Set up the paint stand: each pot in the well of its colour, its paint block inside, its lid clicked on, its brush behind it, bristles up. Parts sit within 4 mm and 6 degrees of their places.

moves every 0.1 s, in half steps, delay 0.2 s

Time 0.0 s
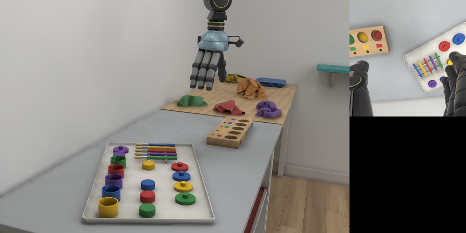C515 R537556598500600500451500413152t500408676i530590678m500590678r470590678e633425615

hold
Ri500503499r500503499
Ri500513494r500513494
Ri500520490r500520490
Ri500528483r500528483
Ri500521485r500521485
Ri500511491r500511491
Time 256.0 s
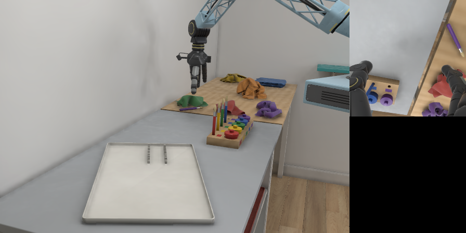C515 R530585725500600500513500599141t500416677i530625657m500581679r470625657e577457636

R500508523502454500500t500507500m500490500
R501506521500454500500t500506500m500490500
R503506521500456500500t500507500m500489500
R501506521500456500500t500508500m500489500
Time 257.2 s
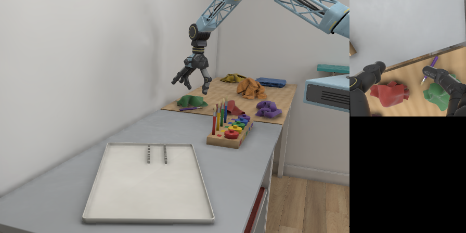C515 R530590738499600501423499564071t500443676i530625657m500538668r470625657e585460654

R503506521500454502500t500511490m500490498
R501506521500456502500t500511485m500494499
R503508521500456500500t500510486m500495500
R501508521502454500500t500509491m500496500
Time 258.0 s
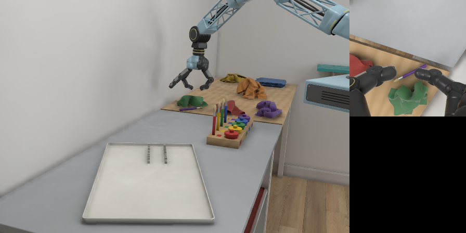C515 R530593747498600500400498501031t500468657i530625657m500522660r470625657e591464666

R501508521500456500500t500501500m500499500
R503506521500456502500t500502499i500496503m500496498r500497503e511516521
R501506521500454502500t500502500i500500501m500500501r500500501
R501508521500454500500t500501500m500499500
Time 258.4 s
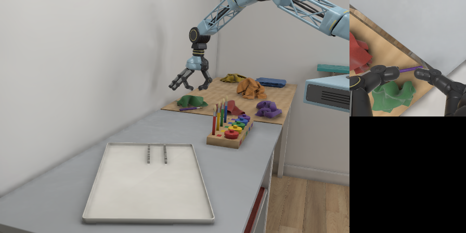C515 R531594752498600499405497468025t500473658i530625657m500522660r470625657e594468672

R501510521502456500500t500503500i500498502m500497499r500498502
R501508521500456502500t500502500i500501499m500501500r500500499
R501506519500456502500
R503510521500456500500r500503497
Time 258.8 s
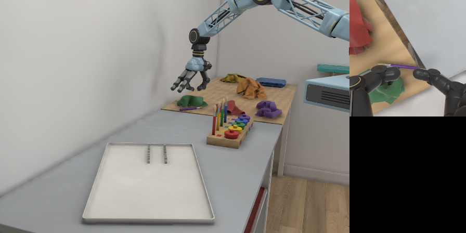C515 R531596756498600498421497439021t500475657i530623659m500519659r470623659e596472677

R501510519500454500500r500503497
R501510521500454500500r500503497
R501510521500456502500r500503497
R499510518500456502500r500503497
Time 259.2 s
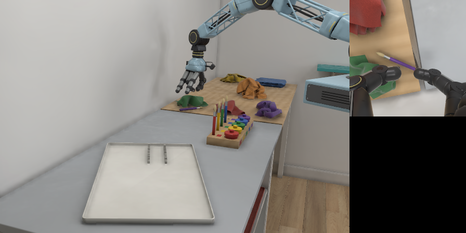C515 R531598760498600497446496416022t500476658i530624657m500521660r470620661e599477682

R501510519500454500500r500503497
R501514519500454500500
R499514518500456500500r500503497
R502514517500456500500r500503497
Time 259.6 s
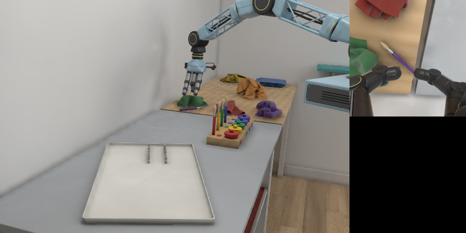C515 R531600764499600496477496403022t500476658i530624657m500521660r470618663e601484687

R500512516500456500500
R500516516500454500500r500505496
R500518516500456500500
R500520515500456500500r500505496
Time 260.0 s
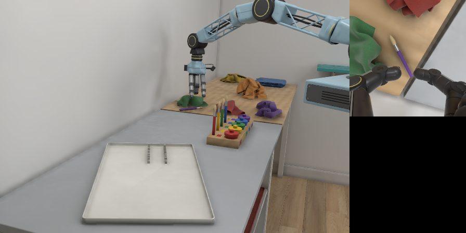C515 R531603768501600495510495401022t500476658i530624657m500521660r470616665e602491690

R500528515500462500500r500505496
R501540513500468500500r500504496
R501546511500478500500
R501542504r500504496
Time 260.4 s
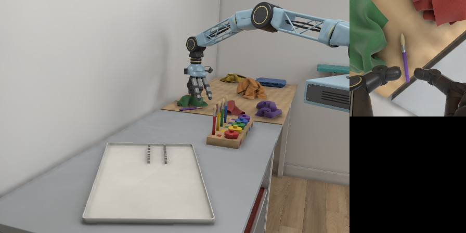C515 R531607771502600495537495407022t500476658i530624657m500521660r470621660e602499693

R500528500r500503497
R498512500
hold
Rr500503497
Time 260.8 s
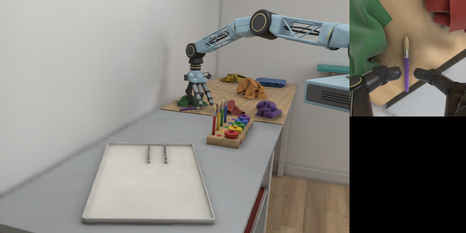C515 R531616772503600495546494411022t500476658i530624657m500521660r470620661e602507694

hold
Rr500503497
R500508500500498500500r500503497
R502524500r500503497
R502534500500498500500r500503497
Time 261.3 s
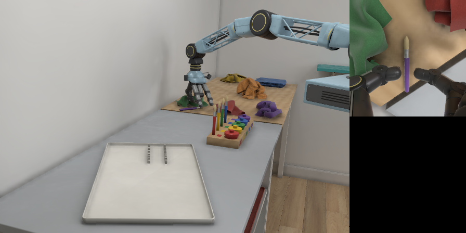C515 R531616772502600495546495411022t500476658i530624657m500521660r470618663e601508694

R500534502
R500524500r500505496
R500514500r500506495
Rr500505496
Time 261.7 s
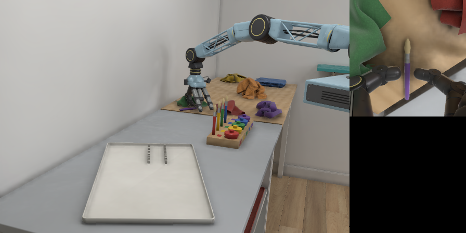C515 R531623772503600495547494412022t500476658i530624657m500521660r470616665e601512694

Rr500505496
R500498500500498500500r500505496
Rr500505496
R500500500
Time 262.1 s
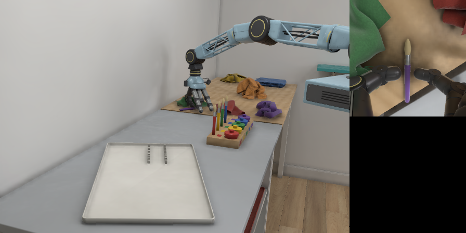C515 R531623772503600495547495412022t500476658i530624657m500521660r470621661e601514694

R500504500
hold
R500504500r500502498
R500504500
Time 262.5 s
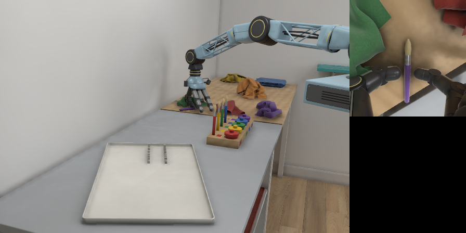C515 R531624772503600495548495412022t500476658i530624657m500521660r470623659e601514694

R500506500
R500506500r500503497
R500506498
hold
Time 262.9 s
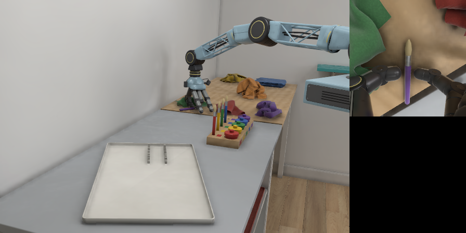C515 R531625772503600495548495412022t500476658i530624657m500521660r470623659e601515694

R500506498t500500501
R500508500
R500500500
hold
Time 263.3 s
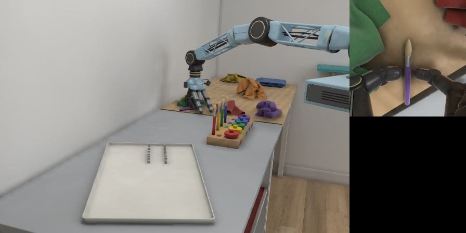C515 R531625772502600496548495412021t500476657i530624657m500521660r470622659e601515694

hold
Rt500499501
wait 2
Rt500502500m500498500r500502498
R502500500t500505500m500495500
hold
Rt500504500m500495500
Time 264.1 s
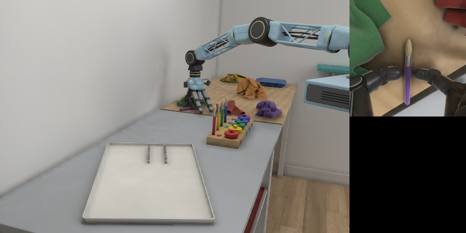C515 R531625772503600495548495412020t500477658i530624657m500520660r470622659e601515694

Rt500503500m500495500
Rt500503500m500495500
Rt500503500m500495500
Rt500501500m500500501
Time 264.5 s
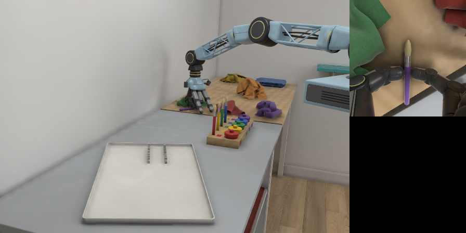C515 R531625772503600495548495412009t500482658i530624657m500514660r470621660e601515694

R500502498t500501499i500499501m500497498r500502498
Rt500503498i500495505m500494497r500498501
Ri500493506r500495504
Ri500493506r500495504
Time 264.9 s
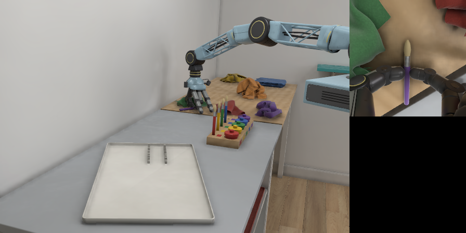C515 R531625772503600495548495412007t500483658i530624657m500513660r470621660e601515694

Ri500492506r500497502
Ri500492506r500498501
Ri500492506r500499501
R500500500i500492505
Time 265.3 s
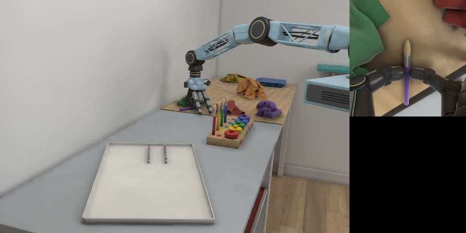C515 R531625772503600495548494412005t500483657i530615665m500512660r470612667e601515694

R500496502
R500492502
R500488502i500494503
R500482500i500494503
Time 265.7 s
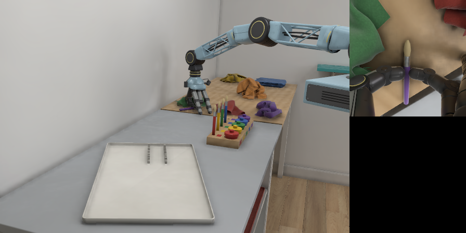C515 R531624772503600495548494412005t500483658i530608670m500512660r470611668e601515694

R500480500i500494503
R500478500
R500480500
R500482500
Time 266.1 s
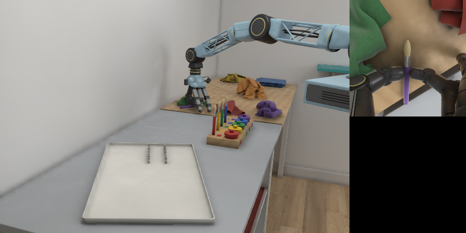C515 R531621772503600495548495412005t500483658i530601673m500512660r470611668e601512694

R500490500
hold
hold
R500478500
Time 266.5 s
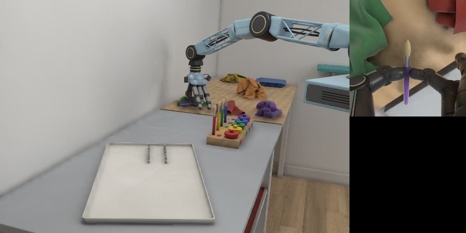C515 R531618772503600495548495412005t500483658i530600674m500512660r470611668e601509694

R500456498
R503432497500506502500
R506428491495514505500
R510440484490524508500
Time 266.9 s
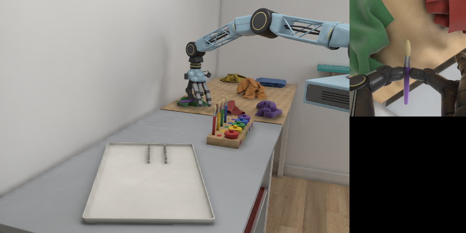C515 R531612772502600495547495412005t500483658i530600674m500512660r470611668e602506694

R512460476484530506500
R515474473480534505500
R516480471476536506500
R516482471476536506500
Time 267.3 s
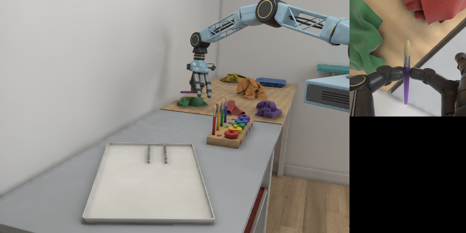C515 R533601768497599488531489405005t500483658i530600674m500512660r470611668e607494694

R518486471474536504500
R516488469474534504500
R516490469472534503500
R519490468473536501500
